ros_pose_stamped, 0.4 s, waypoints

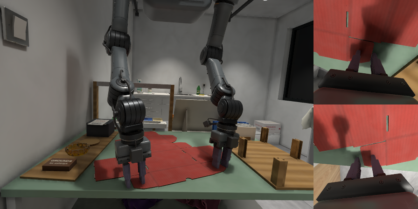R 378 -154 814, -3 8 -100, -32 94 9, 33. L 273 157 814, 3 -9 -100, -32 94 -10, 33. Base. Camera 833 -132 1100, -99 7 -12, 7 100 4
right_pose: {position: {x: 0.3776, y: -0.1539, z: 0.8143}, orientation: {x: 0.163, y: -0.986, z: -0.044, w: 0.007}}
right_gripper: {position: 0.0328}
left_pose: {position: {x: 0.2725, y: 0.1569, z: 0.8145}, orientation: {x: -0.161, y: 0.986, z: -0.047, w: 0.008}}
left_gripper: {position: 0.0329}
base: {forward: 0.0000, left: 0.0000, turn_left: 0.000}

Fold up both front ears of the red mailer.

right_pose: {position: {x: 0.3743, y: -0.1451, z: 0.8172}, orientation: {x: 0.164, y: -0.985, z: -0.047, w: 0.007}}
right_gripper: {position: 0.0323}
left_pose: {position: {x: 0.2757, y: 0.1495, z: 0.8185}, orientation: {x: -0.160, y: 0.986, z: -0.049, w: 0.008}}
left_gripper: {position: 0.0323}
base: {forward: -0.0001, left: 0.0001, turn_left: 0.000}
